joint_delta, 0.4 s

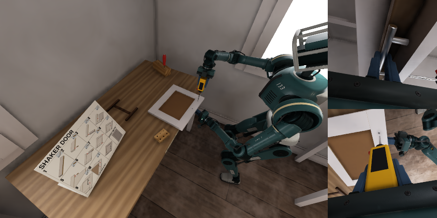R joints 79 21 -63 84 81 -99 -20, 517 -50 1002, 4 22 -97, -98 18 0, 42. L joints 28 21 -75 76 -92 -36 41, 526 -12 770, 86 -51 4, -4 1 100, 11. Torso joints 372. Base. Camera 509 856 1719, 20 -63 -75, -95 -32 2

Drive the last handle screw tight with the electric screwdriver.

R489512499510496507495490 L498501501503503500495490 B500500500
